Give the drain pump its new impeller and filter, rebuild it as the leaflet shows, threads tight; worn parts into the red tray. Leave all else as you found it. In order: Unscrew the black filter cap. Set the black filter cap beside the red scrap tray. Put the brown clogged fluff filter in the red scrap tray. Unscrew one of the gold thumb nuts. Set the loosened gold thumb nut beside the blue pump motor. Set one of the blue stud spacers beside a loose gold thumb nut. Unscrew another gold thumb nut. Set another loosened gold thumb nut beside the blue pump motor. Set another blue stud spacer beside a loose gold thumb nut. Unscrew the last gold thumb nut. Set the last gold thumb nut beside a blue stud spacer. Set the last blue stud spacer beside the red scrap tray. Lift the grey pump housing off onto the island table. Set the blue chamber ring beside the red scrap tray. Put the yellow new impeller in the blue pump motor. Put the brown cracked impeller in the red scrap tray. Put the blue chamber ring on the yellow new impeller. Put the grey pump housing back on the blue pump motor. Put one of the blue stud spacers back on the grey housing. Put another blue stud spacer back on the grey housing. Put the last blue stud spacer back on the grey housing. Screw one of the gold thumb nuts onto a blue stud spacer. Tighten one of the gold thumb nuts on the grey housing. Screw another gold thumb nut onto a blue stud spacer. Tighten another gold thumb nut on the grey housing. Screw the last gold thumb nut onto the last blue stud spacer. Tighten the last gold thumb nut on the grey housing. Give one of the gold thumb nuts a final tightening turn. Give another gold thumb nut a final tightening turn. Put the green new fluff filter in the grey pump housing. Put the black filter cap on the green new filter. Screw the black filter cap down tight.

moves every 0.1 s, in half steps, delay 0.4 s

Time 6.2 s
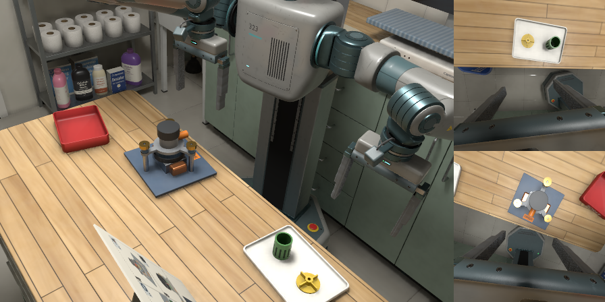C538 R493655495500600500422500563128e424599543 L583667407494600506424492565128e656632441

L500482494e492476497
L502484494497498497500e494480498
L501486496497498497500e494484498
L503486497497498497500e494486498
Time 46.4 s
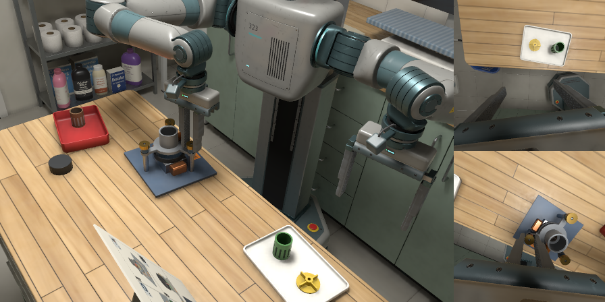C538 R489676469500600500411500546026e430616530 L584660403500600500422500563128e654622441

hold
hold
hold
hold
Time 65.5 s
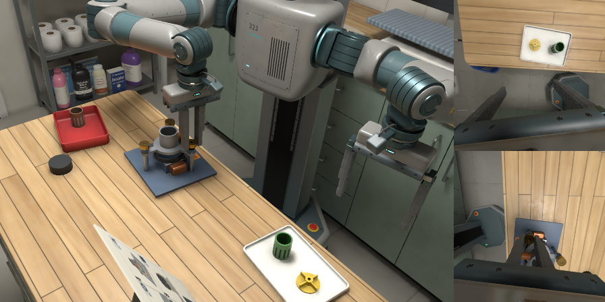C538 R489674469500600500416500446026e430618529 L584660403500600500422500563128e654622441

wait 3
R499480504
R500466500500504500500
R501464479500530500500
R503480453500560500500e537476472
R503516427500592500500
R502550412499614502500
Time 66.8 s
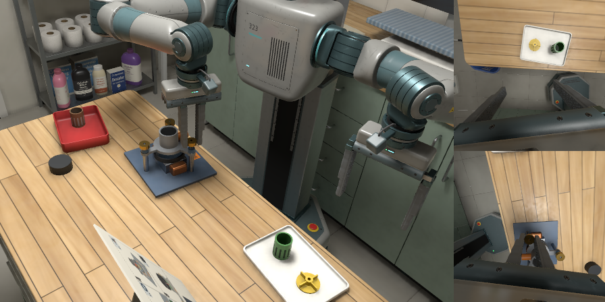C538 R490670463500600501405500470026e434614526 L584659403500600500422500563128e654622441

R499576472497580501500
R501558485497556501500
R501538496498532499500
R500526500498516499500
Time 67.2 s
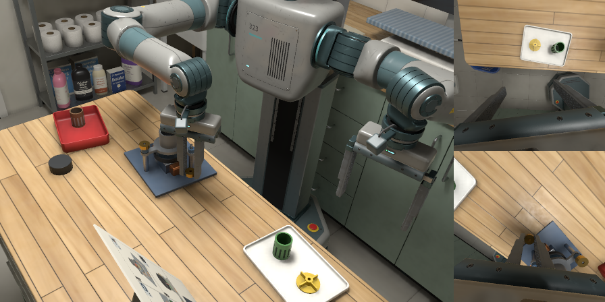C538 R490685449500600502408499538026e442621519 L584660403500600500422500563128e654622441

R499514502
hold
hold
hold
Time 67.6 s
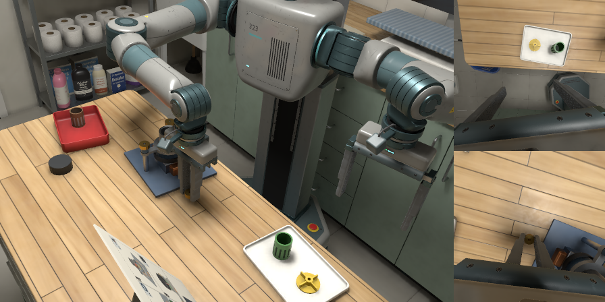C538 R490696445500600501429499570026e445627517 L584659403500600500422500563128e654622441

R499500504500500500512
hold
hold
hold
R501488503
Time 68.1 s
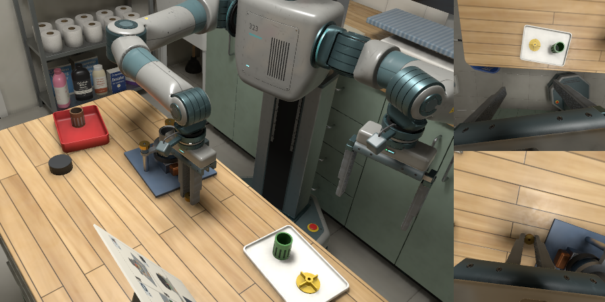C538 R490698445500600500431500572026e444628517 L584659403500600500422500563128e654622441

R501470503
R500440506500522500500
R499408515500558500500
R498386531500594500491e496404520
R499380552500618500500e487386534
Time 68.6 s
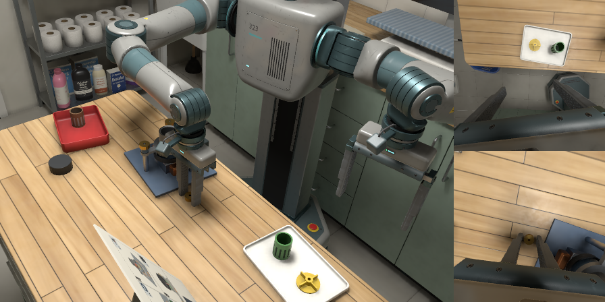C538 R490698445500600500431500572038e444628517 L584660403500600500422500563128e654622441

R499384573500630500500e479374550
R499396592500634500500e471384562
R498414601501630498500e467398569
R498446596501612498500e467426563
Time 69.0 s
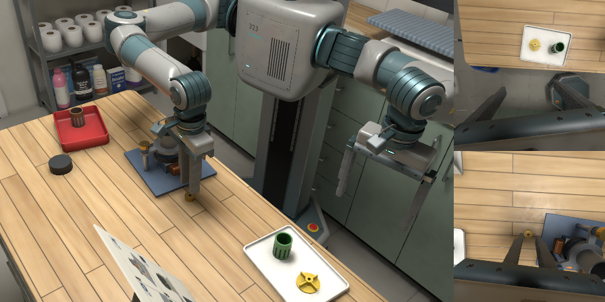C538 R490686446500600500451500587029e444620518 L584660403500600500422500563128e654622441

R496478581501588498500
R497504554503556499500
R499514529
R501512511
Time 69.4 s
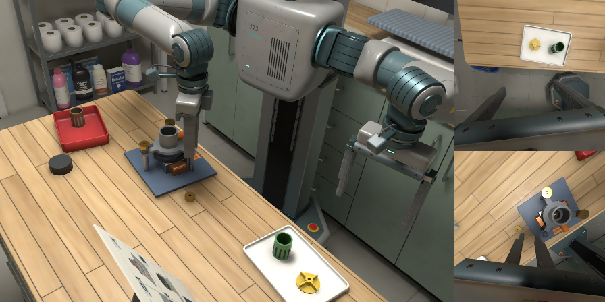C538 R490668459500600499522501598029e439600528 L584659403500600500422500563128e654622441

hold
hold
hold
hold
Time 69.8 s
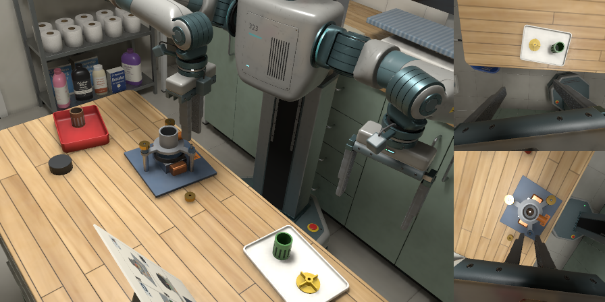C538 R489666469500600500558500581029e435594534 L584659403500600500422500563128e654622441

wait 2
R499518504
R499538504497500501500
R499556504
R501558503
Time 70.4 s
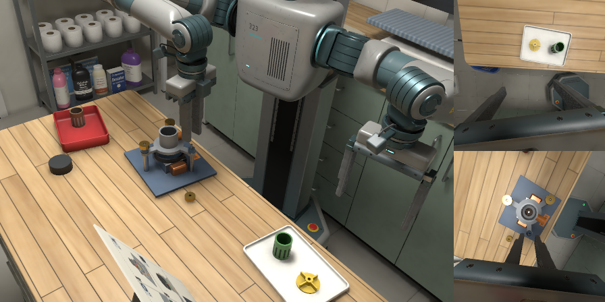C538 R489667469500600501559499581029e435594534 L584659403500600500422500563128e654622441

R501546503
R501528503
hold
R501504504500500500471
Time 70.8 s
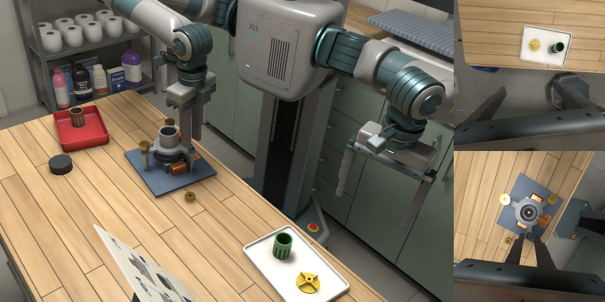C538 R489674469500600500559500581029e434597534 L584659403500600500422500563128e654622441

hold
hold
hold
R499496502
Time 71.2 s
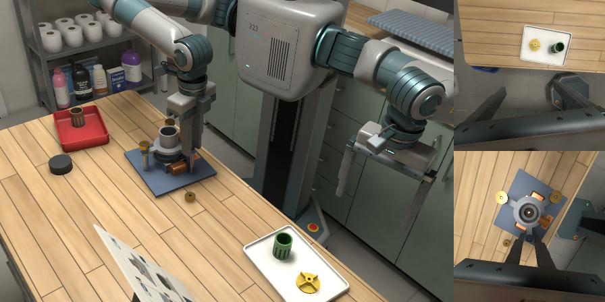C538 R489679469500600500559500581023e433600533 L584660403500600500422500563128e654622441

R499482502
R499464502
R499442502500504500500
R496434494500514500500
R485452463500544500500
R473486428500578500500
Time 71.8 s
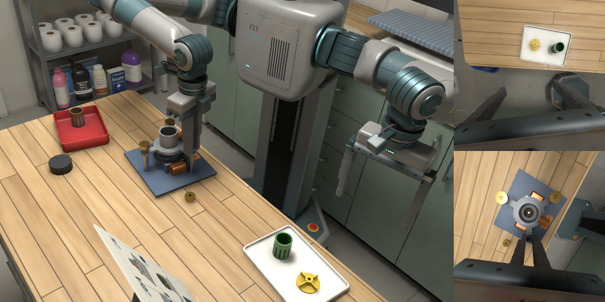C538 R489678469500600500559500581017e433600533 L584660403500600500422500563128e654622441

R463528401500604500500e548514451
R460556392498614499500e551528443
R461578396497618501500
R464590406497618503500
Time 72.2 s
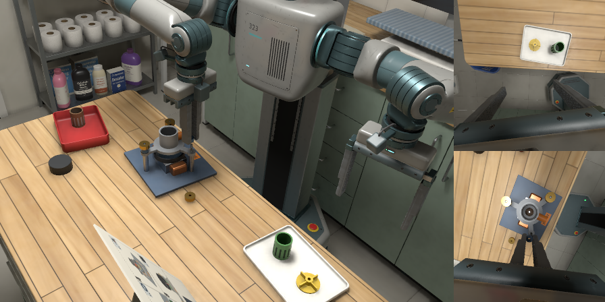C538 R488669466500600500569500573017e435595533 L584659403500600500422500563128e654622441

R471596423497612503500
R476596439497602503500
R485580461497578501500
R490562480497554501500
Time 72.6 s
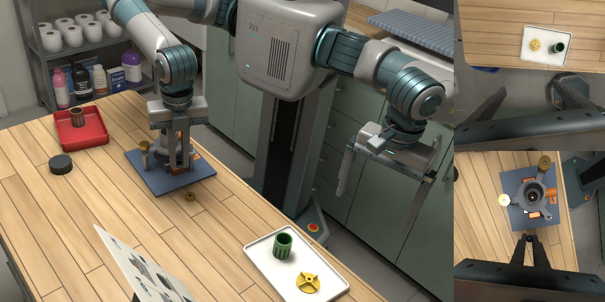C538 R482678449501600501598499518017e443599525 L584660403500600500422500563128e654622441

R496542492497532501500
R498528499
R499516502
R499508504500502500500
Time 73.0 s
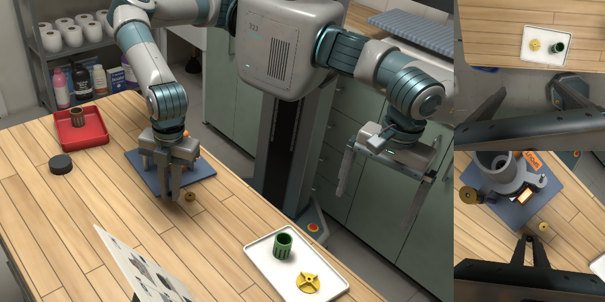C538 R479693439500600501593500464017e449608517 L584660403500600500422500563128e654622441

hold
hold
R501500503500500500513
hold
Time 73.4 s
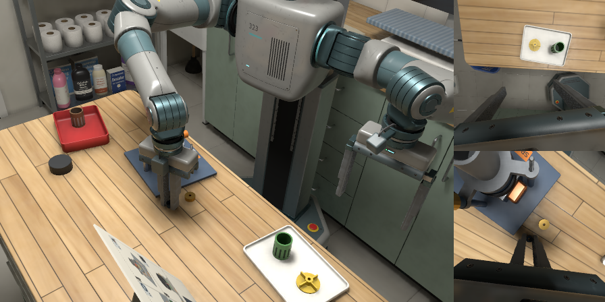C538 R478698438500600500589500455017e449611516 L584659403500600500422500563128e654622441

hold
hold
R499494504498502499500
R499476504498506499500
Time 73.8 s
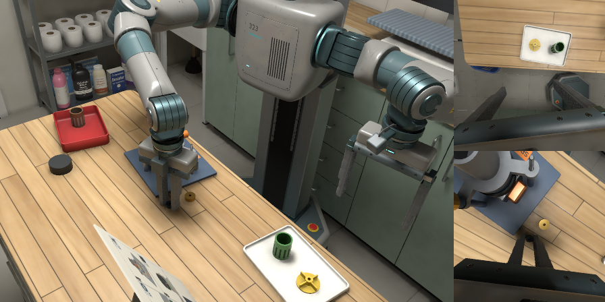C538 R478698438500600500589500455030e449611516 L584659403500600500422500563128e654622441

R498454506498514499508
R499418516500534500500
R498390533500554500500
R494374555500572500500
R493372578500580500500e481392563
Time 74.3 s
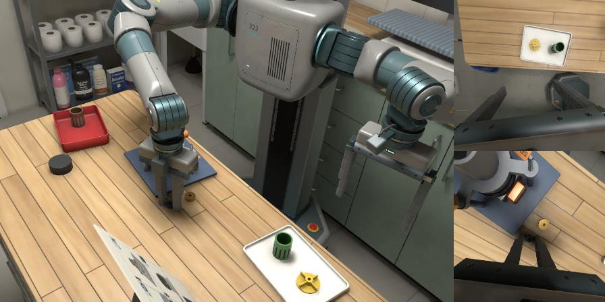C538 R478697438500600500589500454030e449611516 L584660403500600500422500563128e654622441

R492384601500582500500
R489398616502584501500
R487416633503584499500
R487432641503584499500
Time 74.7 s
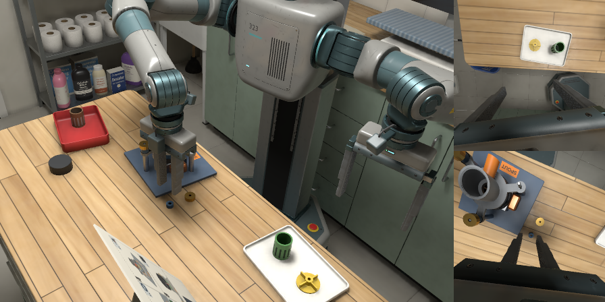C538 R478682442500600500574500433038e448600521 L584660403500600500422500563128e654622441

R486452649501584498500
R488472652503584499500
R489500642503580499500
R491524623503570499500
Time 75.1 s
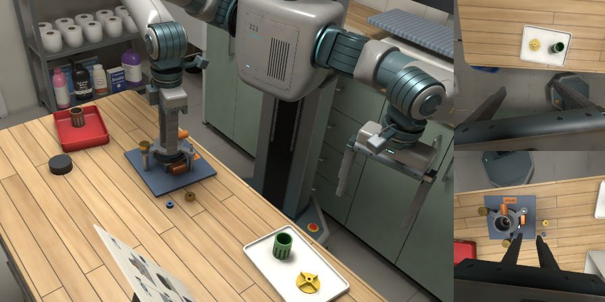C538 R476665459499600499536500407038e442581536 L584659403500600500422500563128e654622441

R492538588503554499500
R494538555503536499500
R497530528503520499500
R498520512e504498495
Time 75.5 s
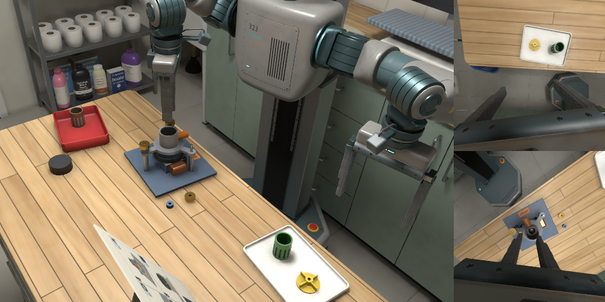C538 R474659482500600499489499401038e437568555 L584659403500600500422500563128e654622441

R499514508500504500500e503500491
R501510504
R501508504
hold
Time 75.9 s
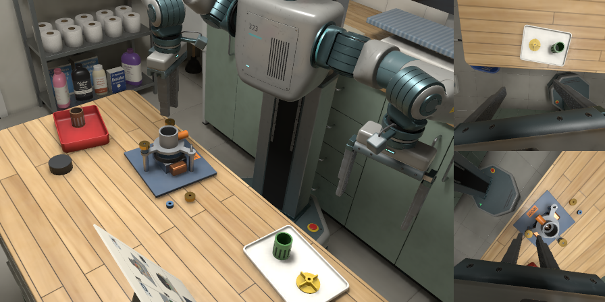C538 R473665493500600500465500406038e435565562 L584659403500600500422500563128e654622441

hold
hold
hold
hold
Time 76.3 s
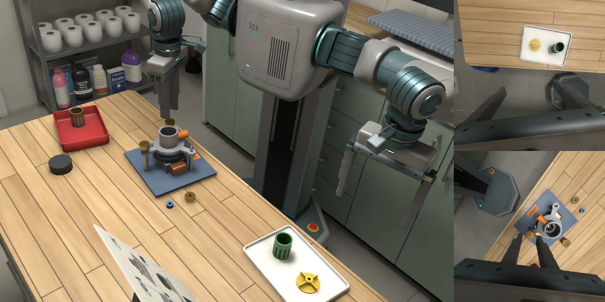C538 R473667494500600500463500407038e435565562 L584659403500600500422500563128e654622441

hold
R499512504
R499528502
R501540503
R501542503
R499534504
R499524504
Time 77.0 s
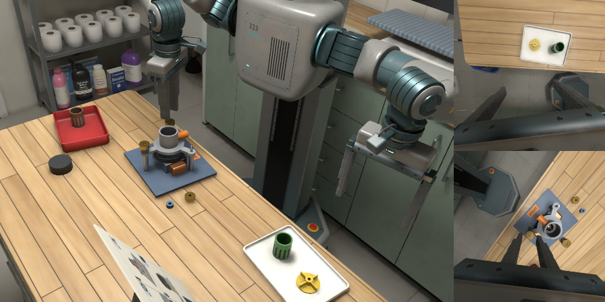C538 R473668494500600500463500407038e435565561 L584659403500600500422500563128e654622441

hold
R499504502500500500462
hold
hold
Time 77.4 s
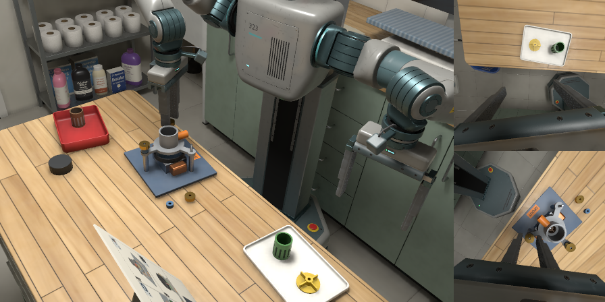C538 R473675494500600500463500407038e435567559 L584660403500600500422500563128e654622441

hold
R501498504500492500500
R501498504500450500500
R501498503500402500500
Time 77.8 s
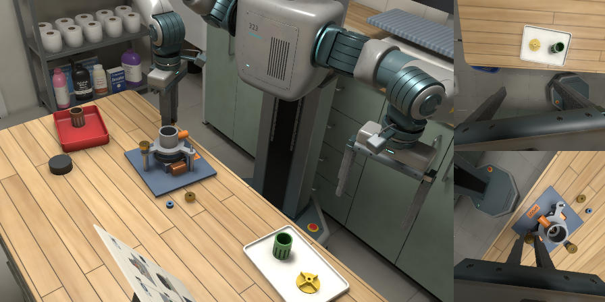C538 R473676494500600500463500407026e434568558 L584659403500600500422500563128e654622441

R501498503500364500500
R501498503501346498500e455560496
R501498504501342498500
R501498504501340498500
R501498504500342500500
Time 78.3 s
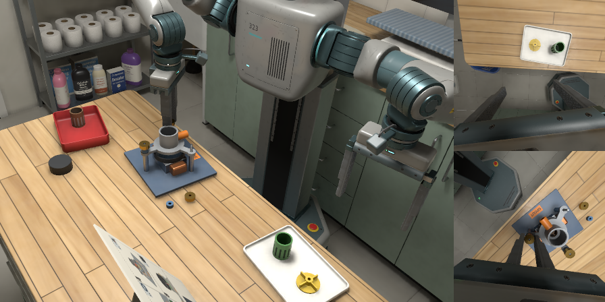C538 R473676494500600500484500401026e432570558 L584660403500600500422500563128e654622441

R501498504500342500500e466558493
R501498504500342500500
R501498504502342501500
R501498504502344501500e478550491
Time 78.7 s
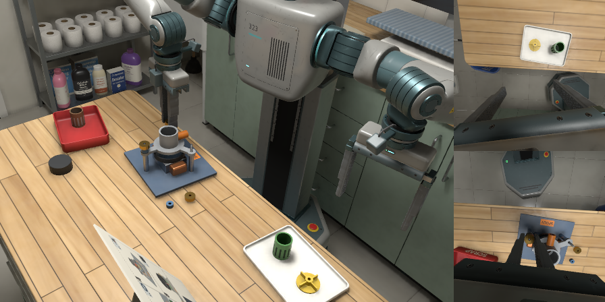C538 R473676493500600500565500424026e425580558 L584660403500600500422500563128e654622441

R501498504502346501500
R501498504500348500500e484542492
R499498504500348500500
R499498504500348500500
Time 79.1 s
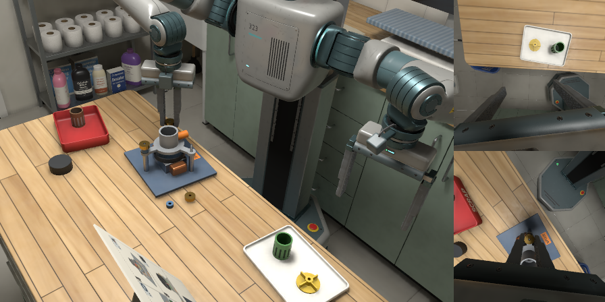C538 R473676493500600499600500503026e420589557 L584659403500600500422500563128e654622441

R499498504500348500500e488542492
R499498504500348500500
R499498504500348500500
R499498504500350500500e492536491
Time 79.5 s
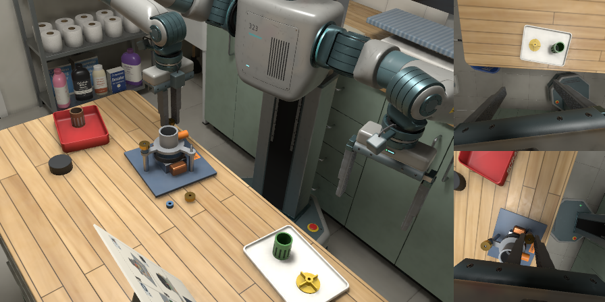C538 R473676494500600500562500578026e417596556 L584659403500600500422500563128e654622441

R499498504500350500500
R499498502500350500500
R499498502500348500500e497532489
R499498502499348502500
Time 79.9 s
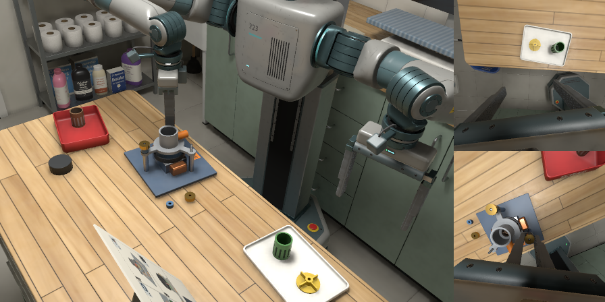C538 R473676494500600500481500598026e415602555 L584660403500600500422500563128e654622441

R499498502499348502500
R499498502499366502500
R499498502499410502500
hold
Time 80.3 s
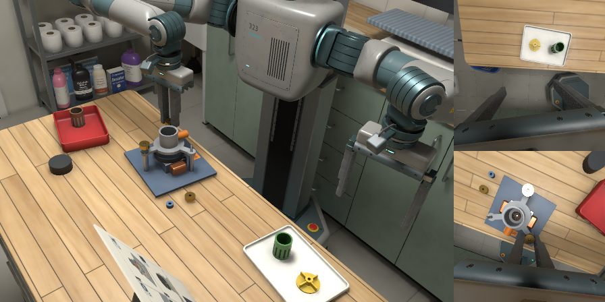C538 R473676494501600500414501551026e413608554 L584659403500600500422500563128e654622441

hold
hold
hold
R499498502500500500510
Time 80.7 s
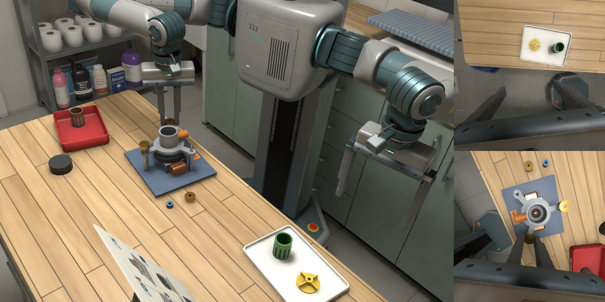C538 R473676494500600500403501478026e413613553 L584659403500600500422500563128e654622441

R499498502500500500509
hold
hold
R501498503499502502500
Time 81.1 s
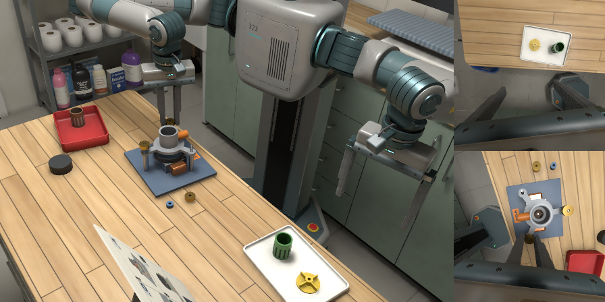C538 R473676494500600500404500472026e413613553 L584659403500600500422500563128e654622441

R501498504499536502500e502486501
R501498504500582500500
R499498504500620500500
R499500504500640500500e504472506
R499498502498644499500
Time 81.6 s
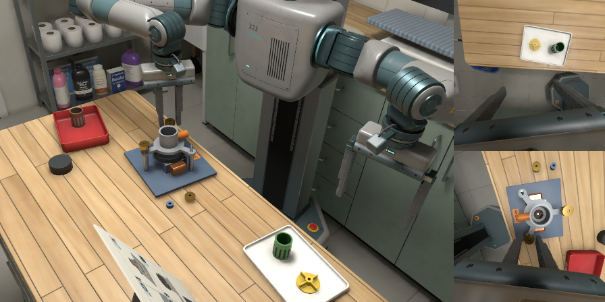C538 R473676494500600500404500472035e413613553 L584660403500600500422500563128e654622441

R499498504498646499500
R501498504498646499500e506470506
R499498504500646500500
R501498503500646500500e509464505
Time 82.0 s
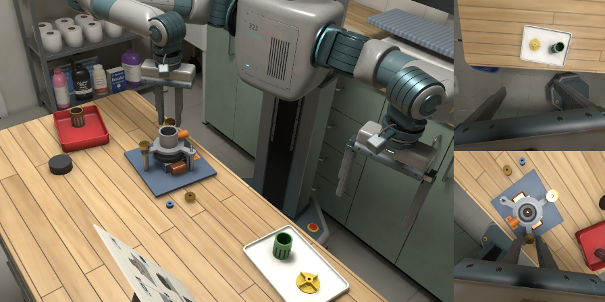C538 R473676494500600500403500525035e413610554 L584659403500600500422500563128e654622441

R499498502500646500500
R501498503500646500500
R499498502498646499500e513462504
R499498504498646499500
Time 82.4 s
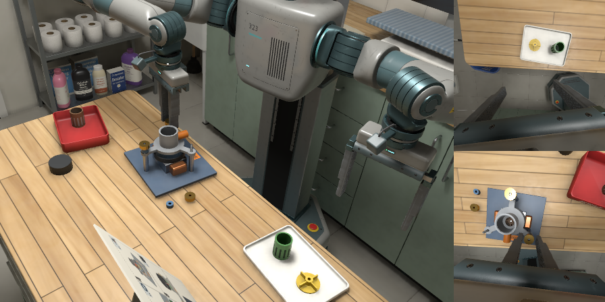C538 R473676494500600500453500588035e414604555 L584659403500600500422500563128e654622441

R499498504498646499500
R499498504500646500500e516462503
R499498502500646500500
R499498502500646500500
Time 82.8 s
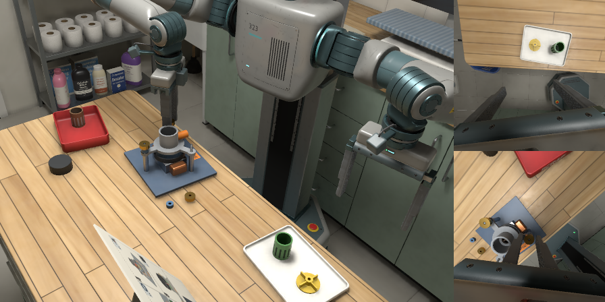C538 R473676494500600500533500594035e416599556 L584660403500600500422500563128e654622441

R501498503500646500500e522458503
R501498504498646499500
R501498504497646501500
R499498504499646502500
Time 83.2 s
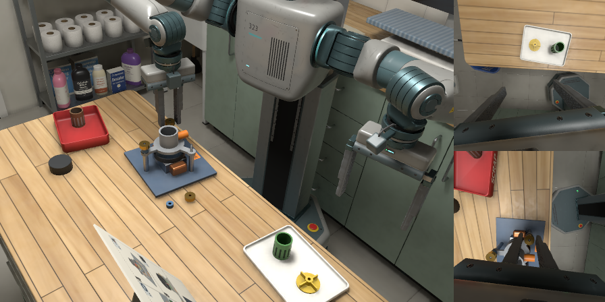C538 R473676494500600500592500539035e418592557 L584659403500600500422500563128e654622441

R499498504500644500465e532452498
R499498502500610500500
R499498502500564500500
R499498504500526500500
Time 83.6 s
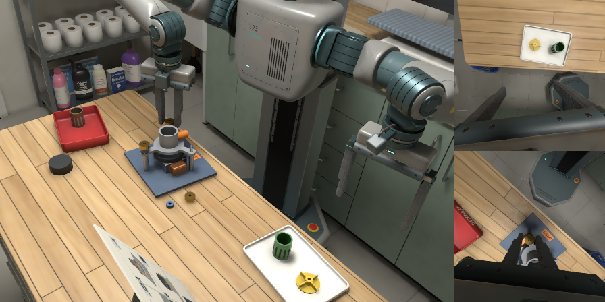C538 R473676494500600500591500459035e422585558 L584660403500600500422500563128e654622441

R499498504500504500500
R499498504500462500500
R499498504500412500500
R499498504500370500500
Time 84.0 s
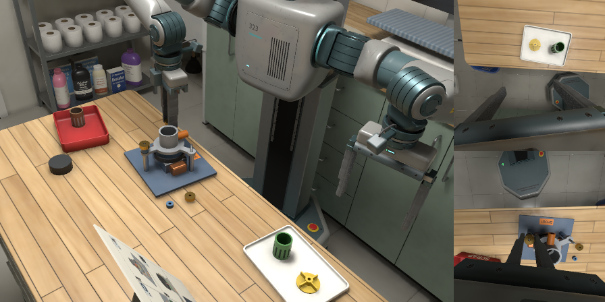C538 R473676494500600500547500412026e426578558 L584659403500600500422500563128e654622441

R499498504500352500500e471552492
R499498504500346500500
R499498502500346500500
R499496502500344500500e477548492
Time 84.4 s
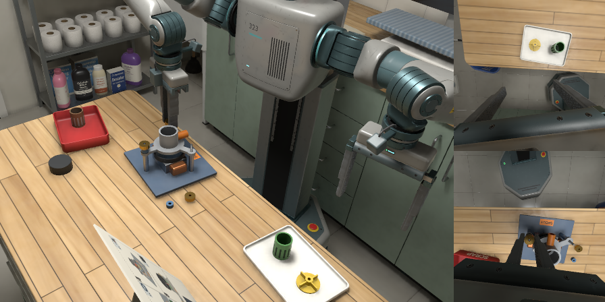C538 R473676494500600500559500419026e425580558 L584660403500600500422500563128e654622441

R499496502500344500500
R499496502500344500500
R499496502500344500500e484544492
R501496503500344500500
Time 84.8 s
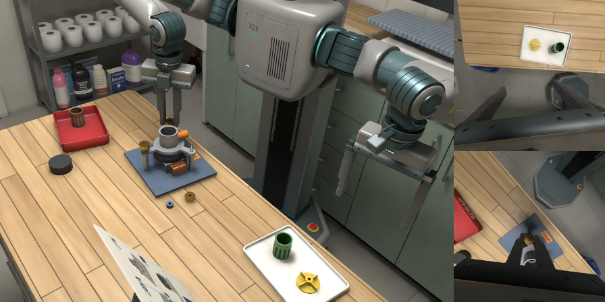C538 R473676494500600500600500491026e420588557 L584659403500600500422500563128e654622441

R501496503500344500500
R501496503500344500500e488540492
R501496504500344500500
R501496504500344500500
